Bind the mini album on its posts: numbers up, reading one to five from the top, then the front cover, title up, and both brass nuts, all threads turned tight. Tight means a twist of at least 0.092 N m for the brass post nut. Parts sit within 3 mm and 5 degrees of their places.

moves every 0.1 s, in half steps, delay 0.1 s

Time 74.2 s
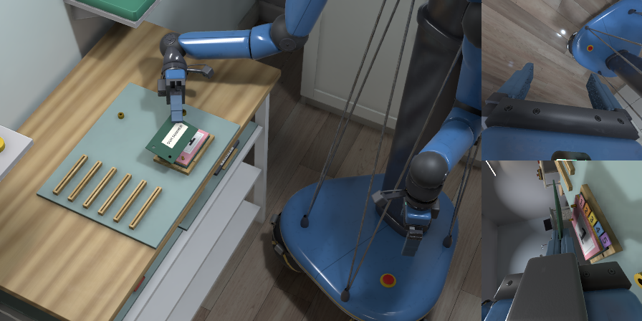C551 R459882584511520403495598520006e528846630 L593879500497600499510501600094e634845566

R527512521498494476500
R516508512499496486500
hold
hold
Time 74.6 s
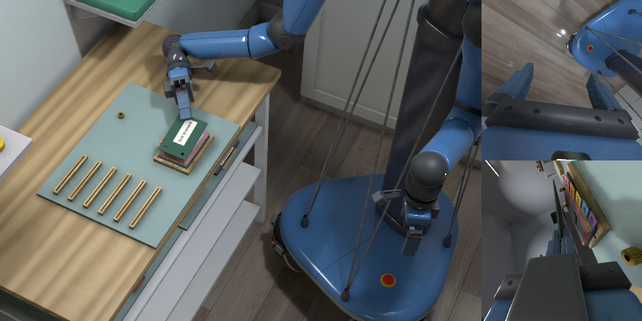C551 R464884588517516403509598518006e527846631 L593879500497600499510501600094e634845566

hold
hold
R500506500498502499500
R500510500496502500500
R500512500
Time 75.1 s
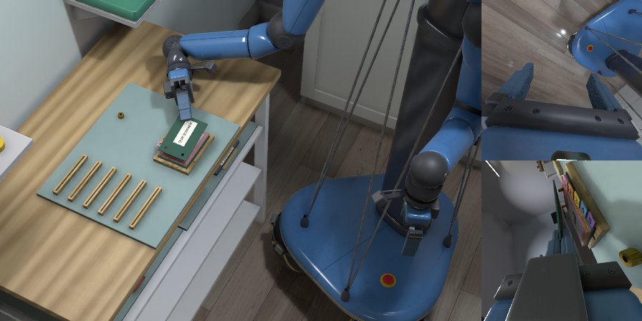C551 R464885588517516403510598517006e527845632 L593879500497600499510501600094e634845566

R500510500
R500508500
R500508500500500500511
hold
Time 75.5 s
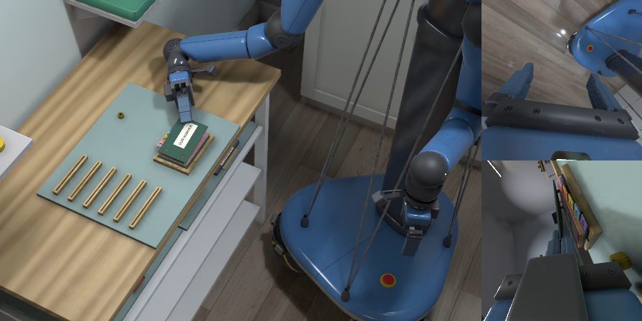C551 R464887588516515402509598516006e526845632 L593879500497600499510501600094e634845566

hold
hold
hold
hold
R503500507
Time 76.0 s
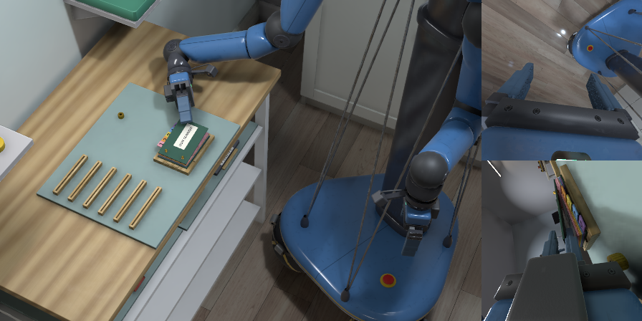C551 R464888588516515402509598516017e525845632 L593879500497600499510501600094e634845566

R508500514
R508500521
R510500527
R511500528
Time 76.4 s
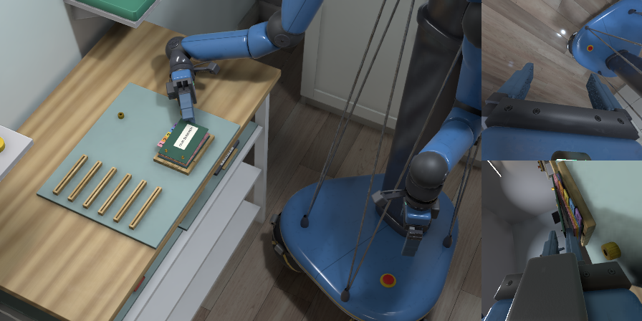C551 R465888591516515402510598516017e526845633 L593879500497600499510501600094e634845566

R511500528501498503500
R513504522505494515500
R513510517511488528500
R513510513513486533500
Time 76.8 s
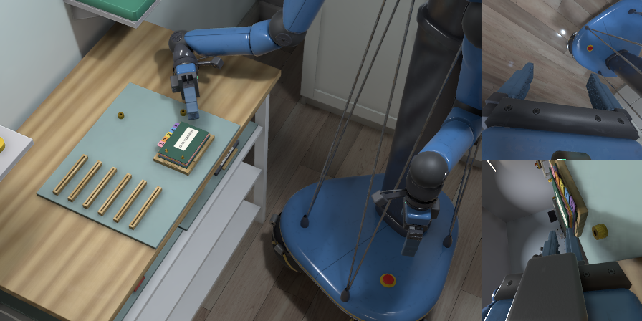C551 R468889596518519403501598519017e528845634 L593879500497600499510501600094e634845566

R513508510513486533511
R508506507513486533500
R502504504512484535500
R501502503511484532500
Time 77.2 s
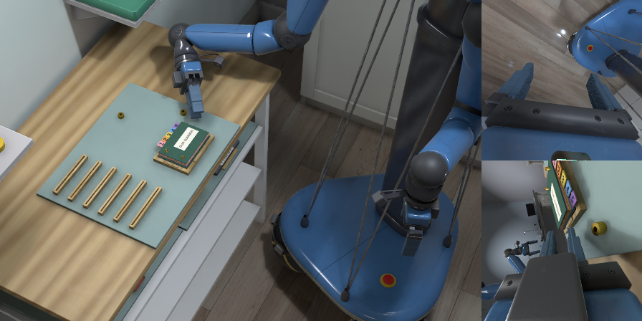C551 R470890599522533408474593527028e530846633 L593879500497600499510501600094e634845566

R501500503511484532500
R503500502511482532500
R503502502511482532500
R502502504511482532500
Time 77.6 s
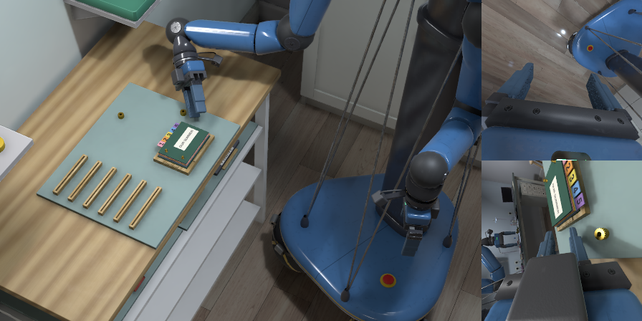C551 R470891599523547415448580530028e532847632 L593879500497600499510501600094e634845566

R502502504510480530500
R503502502510478530500
R502502501510478530500
R501504503510478530500
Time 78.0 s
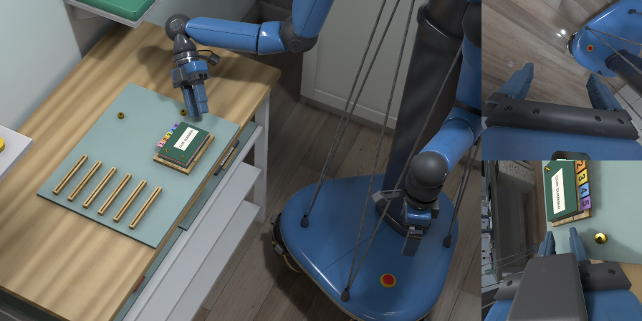C551 R471891600524559423427563526028e535847630 L593879500497600499510501600094e634845566

R502504504511476528500
R502504504510474527500
R502504504510474527500
R502504504511474525500
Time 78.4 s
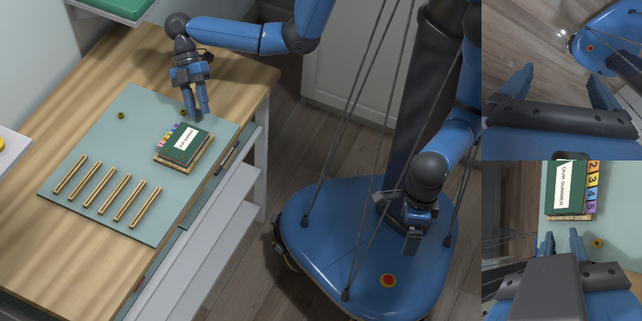C551 R471892600524569432411544514028e536848629 L593879500497600499510501600094e634845566

R502504504511474525500
R500502504511472525500
R500504504510470522500
R500504504511470521500
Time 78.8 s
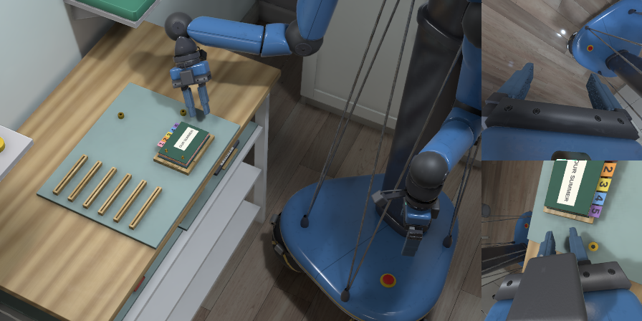C551 R471893601522579443403526498028e538848628 L593879500497600499510501600094e634845566

R500504504511470521500
R500504504511470521500
R500504504512470519500
R500504504510468518500
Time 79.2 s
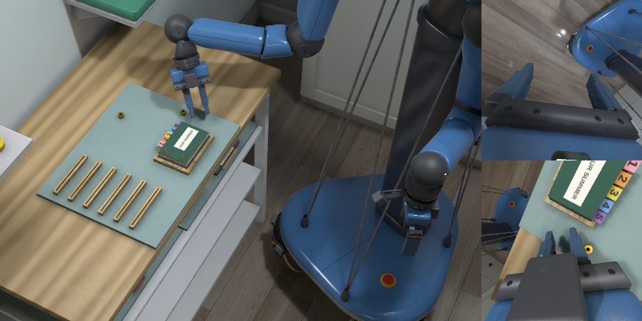C551 R471894603521587455403512477028e538848627 L593879500497600499510501600094e634845566

R497502505510466518500
R495502504511468516500
R494502506512468514500
R492498505512466514500
